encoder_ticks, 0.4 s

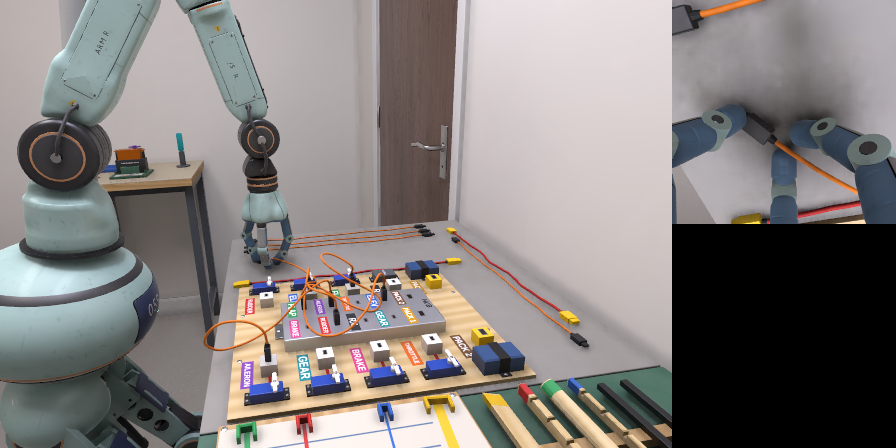R joints -6 17 139 -2 16 51, 296 32 15, 0 0 -100, 72 -69 0, 27, tips 0 -37 147, 12 7 147, -12 7 147. Torso joints 270. Base. Camera 302 -831 367, 15 94 -31, 98 -17 -4
1985,2240,3628,2026,2230,2627,27,0,-37,147,12,7,147,-12,7,147,270,0,0,2048

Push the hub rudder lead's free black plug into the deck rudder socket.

1984,2243,3628,2021,2226,2633,2,0,-35,145,-3,-2,144,2,-1,145,270,0,0,2048
